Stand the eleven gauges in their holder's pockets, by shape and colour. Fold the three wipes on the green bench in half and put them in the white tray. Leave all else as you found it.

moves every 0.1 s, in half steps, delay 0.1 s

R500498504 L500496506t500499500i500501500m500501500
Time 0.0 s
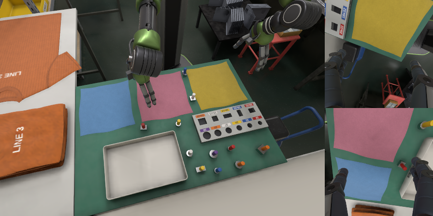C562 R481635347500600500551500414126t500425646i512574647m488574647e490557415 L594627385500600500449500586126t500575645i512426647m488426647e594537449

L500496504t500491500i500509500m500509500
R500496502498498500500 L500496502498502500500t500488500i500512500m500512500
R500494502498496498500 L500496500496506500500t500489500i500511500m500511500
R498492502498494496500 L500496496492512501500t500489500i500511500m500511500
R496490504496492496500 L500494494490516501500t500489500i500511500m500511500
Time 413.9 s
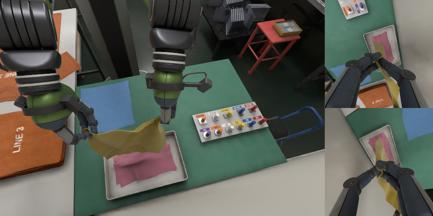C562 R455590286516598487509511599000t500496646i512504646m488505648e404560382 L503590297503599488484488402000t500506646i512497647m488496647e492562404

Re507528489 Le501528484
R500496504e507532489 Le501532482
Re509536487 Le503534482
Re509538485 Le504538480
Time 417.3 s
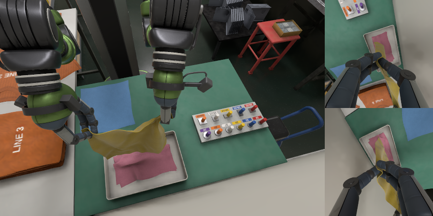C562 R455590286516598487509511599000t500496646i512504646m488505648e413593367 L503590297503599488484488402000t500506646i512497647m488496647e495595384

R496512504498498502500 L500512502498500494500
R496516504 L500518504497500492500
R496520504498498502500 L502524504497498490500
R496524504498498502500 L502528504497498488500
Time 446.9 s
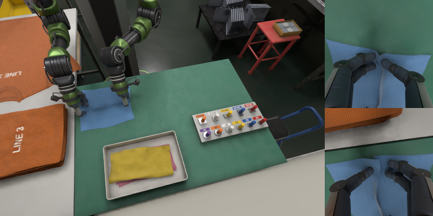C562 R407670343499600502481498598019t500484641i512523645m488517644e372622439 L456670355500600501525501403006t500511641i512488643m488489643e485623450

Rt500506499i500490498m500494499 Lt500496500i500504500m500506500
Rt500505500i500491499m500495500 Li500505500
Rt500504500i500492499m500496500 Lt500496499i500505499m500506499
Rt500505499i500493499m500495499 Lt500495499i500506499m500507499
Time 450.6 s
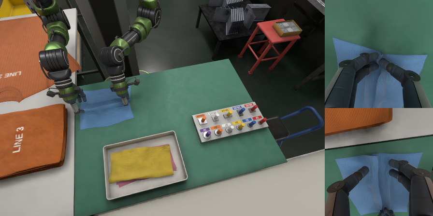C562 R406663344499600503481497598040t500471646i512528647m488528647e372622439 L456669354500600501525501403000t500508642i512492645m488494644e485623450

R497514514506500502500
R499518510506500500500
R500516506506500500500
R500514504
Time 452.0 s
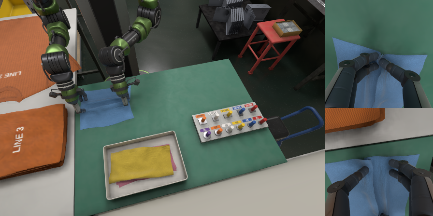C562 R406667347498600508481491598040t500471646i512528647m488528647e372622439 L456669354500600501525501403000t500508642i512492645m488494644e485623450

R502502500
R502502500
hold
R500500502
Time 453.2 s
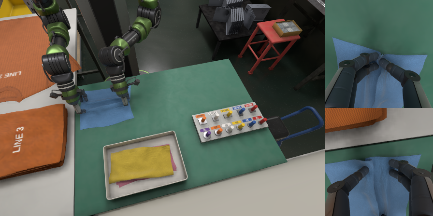C562 R406668347498600508481491598040t500471646i512528647m488528647e372622439 L456669354500600501525501403000t500508642i512492645m488494644e485623450

R503504488
R503504488
R503502488
R503502488
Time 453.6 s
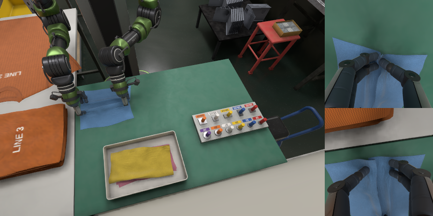C562 R406668345498600508481491598039t500472645i512528647m488528647e373622437 L456669354500600501525501403000t500508642i512492645m488494644e485623450

R503502488t500497500
R503502488t500496501
R503502488
R503500488t500495501
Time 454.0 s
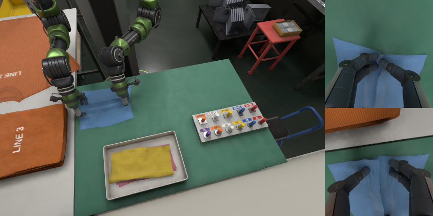C562 R407669343498600508481491598038t500473645i512528647m488528647e374623435 L456669354500600501525501403000t500508642i512492645m488494644e485623450

R503502488t500494501
R503502488t500493501
hold
Rt500493501
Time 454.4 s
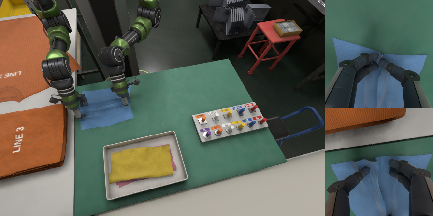C562 R407669341498600508481492598039t500472645i512528647m488528647e375623433 L456669354500600501525501403000t500508642i512492645m488494644e485623450

hold
hold
hold
hold
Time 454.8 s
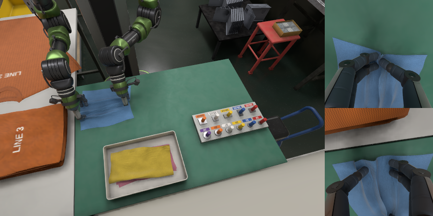C562 R407668340498600508481492598042t500469645i512528647m488528647e375623433 L456669354500600501525501403000t500508642i512492645m488494644e485623450

Rt500496501
hold
R500504502500500500500t500496502
R500504504496500500500
R500506504494500500500t500497501
R500506504494500500500t500497501
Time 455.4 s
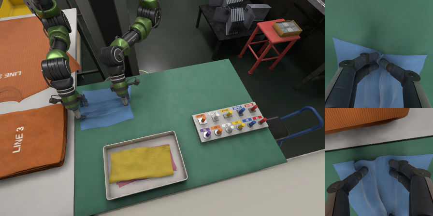C562 R407668340499600506481493598042t500469646i512528647m488528647e374623434 L456669354500600501525501403000t500508642i512492645m488494644e485623450

R500506502494500500500
R500504502492500499500
hold
Rt500497500
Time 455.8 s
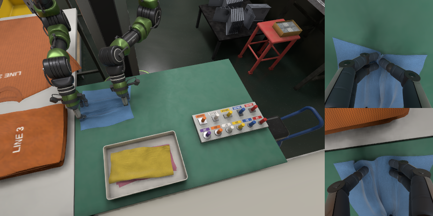C562 R407669341499600502481498598041t500470646i512528647m488528647e373622437 L456669354500600501525501403000t500508642i512492645m488494644e485623450

hold
R500504502t500498500
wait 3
R500504502500500500500t500499500
hold
R500506502498500500500
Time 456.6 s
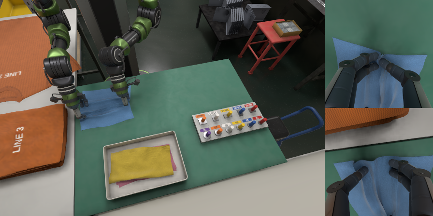C562 R407669341499600501481499598042t500469646i512528647m488528647e373622437 L456669354500600501525501403000t500508642i512492645m488494644e485623450

Rt500499500
hold
hold
Rt500499500
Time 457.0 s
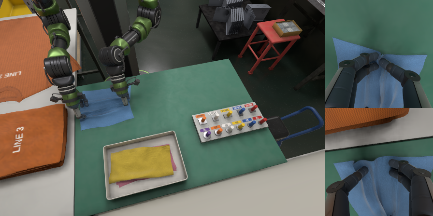C562 R407669341500600500481500598041t500470645i512528646m488528646e373622438 L456669354500600501525501403000t500508642i512492645m488494644e485623450

Rt500501500i500501500
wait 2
Ri500501501
Rt500505500i500496501m500496501
Rt500509500i500493501m500492501
Rt500506498i500496499m500495499
Rt500511496i500490497m500489497
Rt500514495i500486496m500485496
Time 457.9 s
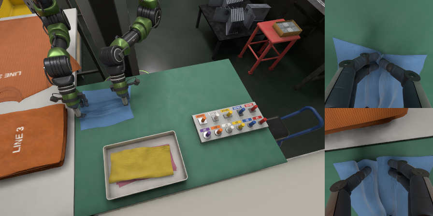C562 R407669341499600501481499598031t500478645i512525646m488526647e373622438 L456669354500600501525501403000t500508642i512492645m488494644e485623450

hold
Ri500492499
R502502500t500505499i500494499m500493498
Rt500504500i500495500m500494499
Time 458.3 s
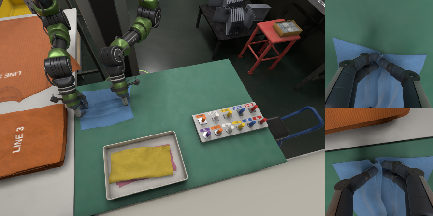C562 R407670341499600500481499598006t500490640i512513643m488513644e373622438 L456669354500600501525501403000t500508642i512492645m488494644e485623450

Rm500496500
Rt500500501i500498500m500499501
Rt500498502i500499501m500500501
Rt500497502i500501501m500501501
Rt500496502m500502501
Rt500497502i500502502m500503502
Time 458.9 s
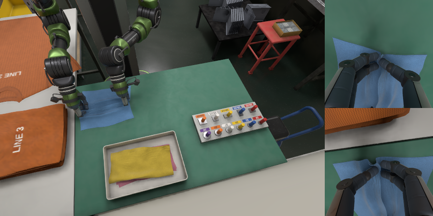C562 R407670341499600500481500598004t500490643i512512644m488510644e373622438 L456669354500600501525501403000t500508642i512492645m488494644e485623450

Rt500497502
Ri500502502m500503502
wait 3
R500506502498500500500t500498501
R500508502
hold
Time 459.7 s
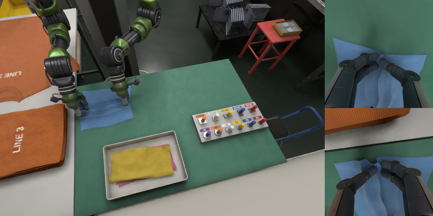C562 R407669341499600499481501598007t500488644i512512645m488511645e373622438 L456669354500600501525501403000t500508642i512492645m488494644e485623450

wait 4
Rt500499500i500500501m500501501
Rt500506498i500496499m500497499
Rt500512495i500491497m500492497
Rt500515492i500488495m500489495
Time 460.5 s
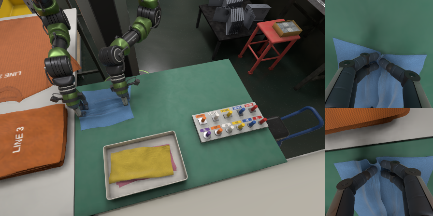C562 R407670341499600499481501598002t500492643i512511645m488510645e373622438 L456669354500600501525501403000t500508642i512492645m488494644e485623450

Rt500513494i500488496m500489496
Rt500510495
hold
hold
Ri500488496m500490496
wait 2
Rt500509496m500490496
hold
R502506500 L502504502
R502502500m500489496 L502500502
R500496500 L502494502
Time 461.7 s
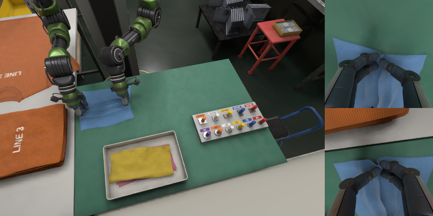C562 R407669341499600499481501598000t500496641i512510645m488508645e372622438 L456669354500600501525501403000t500508642i512492645m488494644e485623450

R500490502i500488495 L502488502
R500482502 L502480502i500506498
R500474504t500510495i500489495m500490495 L502472502
R500466504 L502466502
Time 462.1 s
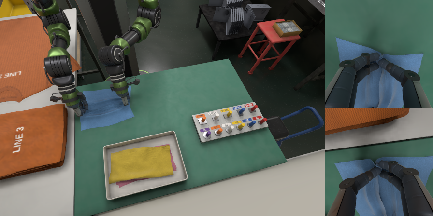C562 R407668341499600499481500598000t500496641i512508645m488507645e373622438 L456667354500600501525501403000t500508642i512493644m488494644e485623450

R500460504 L500462502i500506498
R500458502 L500456500m500508497
R500454502 L500454500
R500452502 L500452500t500492496
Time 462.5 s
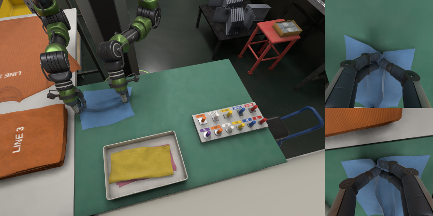C562 R407662341499600499481501598000t500496641i512508645m488507645e373622437 L456662354500600501525501403000t500508643i512494645m488494645e484623449

R500450504498502498500 L500450502m500508497
R500450502 L500450502
R500450504 L500450502498500500500
R500450502498502500500 L502450500
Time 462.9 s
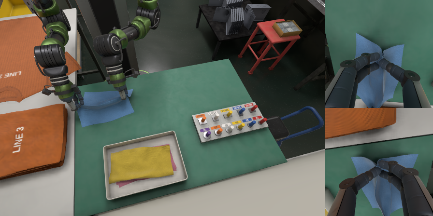C562 R407654341500600498482502598000t500496641i512508645m488507645e373622436 L456654354500600501525501403000t500508643i512494645m488495645e483623447

R500450502496502500500 L502450500496500500500
R500450504 L502450500496498498500m500508497
R500450504496502500500 L502450500
R502450502 L502450498496500498500
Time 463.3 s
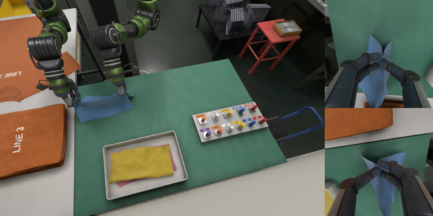C562 R407647341501600497483503598000t500496641i512508645m488507645e374622435 L456646354500600499526499403000t500508643i512494645m488495645e483623445

R502450500498502500500 L502450496496500500500t500491496i500506497
R504450498498502498500 L504450494496500500500
R506450496496504498500 L509452491496500500500
R508452495 L511454489496500498500
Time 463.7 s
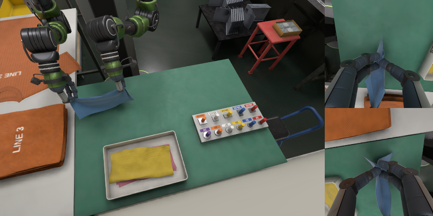C562 R407639341501600495484505599000t500496641i512508645m488507645e375623432 L457638353501600497526497403000t500508643i512494644m488495645e481623442

R511454491 L513456487
R513458487498502500500 L513458485496500498500
R513462487498502500500 L513462485
R513466485496502500500 L513466485496500500500
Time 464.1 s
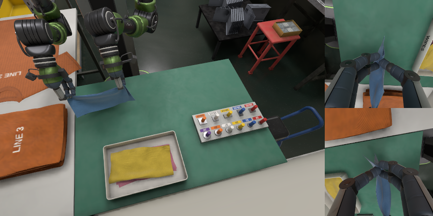C562 R409632339502600494485507599000t500496641i512508645m488507645e377623427 L459632351502600495526495404000t500508643i512494644m488495645e480622438

R513470489 L513470487
R511474491 L511474489
R511478493 L509480493498500500500
R506484494498502500500 L506486494
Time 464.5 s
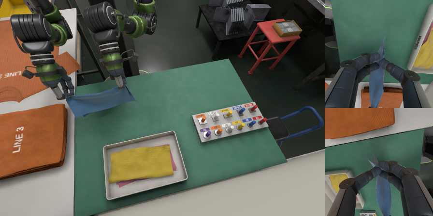C562 R411628337502600492486508599000t500496641i512508645m488507645e378623423 L460627348502600494526493404000t500508643i512494644m488495645e480622436

R504488496 L504490496
hold
hold
hold
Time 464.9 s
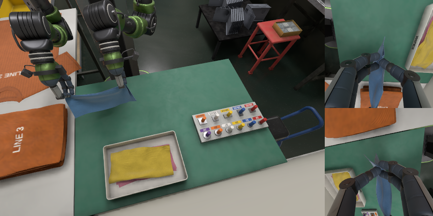C562 R412626336502600492487509599000t500496641i512508645m488507645e379623421 L461626347502600493526493404000t500508643i512494644m488495645e479621434

L500498502
hold
hold
hold
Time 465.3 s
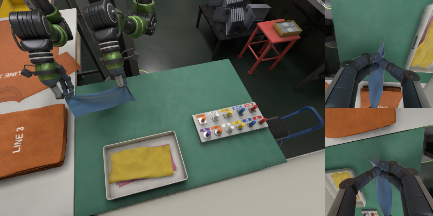C562 R412626336502600492487509599000t500496641i512508645m488507645e379623421 L461626347502600493526493404000t500508643i512494644m488495645e479621434

hold
hold
hold
hold
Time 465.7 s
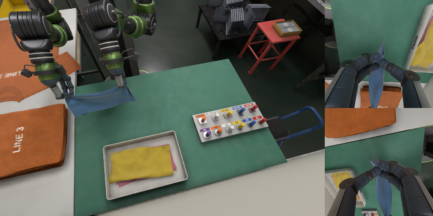C562 R412626336502600492487509599000t500496641i512508645m488507645e379623421 L461626347502600493526493404000t500508643i512494644m488495645e479621434

hold
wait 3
R504498498 L504498498
R508498495 L506498494
R515494487 L513498487498498500500
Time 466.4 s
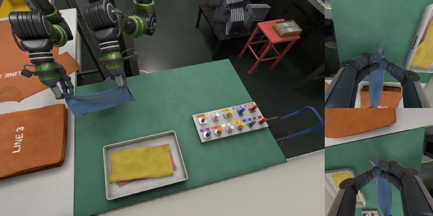C562 R412626336502600492487509599000t500496641i512508645m488507645e380623421 L461626347502600493526493404000t500508643i512494644m488495645e479621434

R522492480498502500500 L522498480498498502500
R528490472498504502500 L530498472496498502500
R537488465498504502500 L537496465496498504500
R544486457498504502500 L544496457494498504500
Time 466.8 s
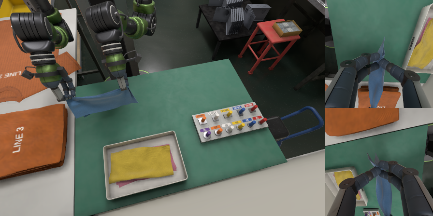C562 R414625333501600491488509599000t500496641i512508645m488507645e381623417 L464625344501600492527492404000t500508643i512494644m488495645e479621433

R550484452496506502500 L550496450494498504500
R554482446496506504500 L555496444494496504500
R559482442496506504500 L557496440494496504500
R559480438496506504500 L559496438494496504500
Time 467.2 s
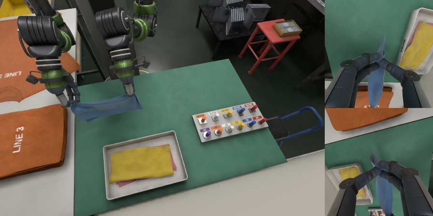C562 R423623324499599490491510599000t500496641i512508645m488507645e389620406 L472625335499599489528490405000t500508643i512494644m488495645e481620427

R559482436496506504500 L559494436494496504500
R559482436496506504500 L559496436494498506500
R559484434496506504500 L559496434492498505500
R557484434494506504500 L558498432492496505500
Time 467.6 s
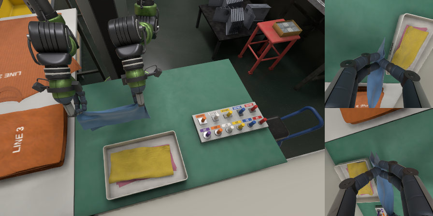C562 R431620315497599488493512599000t500496641i512508645m488507645e394618399 L480625326497599487530488405000t500508643i512494644m488495645e483619422

R556486432494508504500 L556498432492496503500
R554488432 L552498430494496504500
R552490428496508504500 L550500430494496504500
R550492428496506504500 L548502428494496504500
